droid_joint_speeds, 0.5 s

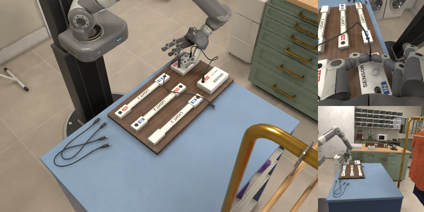R joints -42 51 7 88 -65 114 -142, 424 234 935, -18 -79 -58, -97 23 -2, 3, tips 0 -16 159, 30 95 176, 0 10 162, -30 94 177. Torso joints 768. Base. Camera 1172 -621 1988, -46 43 -77, 72 70 -3

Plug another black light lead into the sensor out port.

[0.00, 0.02, 0.00, 0.00, 0.01, -0.02, 0.02, 1.00, 0.000, 0.012, -0.011, 0.000, 0.000, 0.000, 0.000, -0.015, -0.019, 0.000, 0.000, 0.000, 0.000, 0.000, 0.000, 0.000]
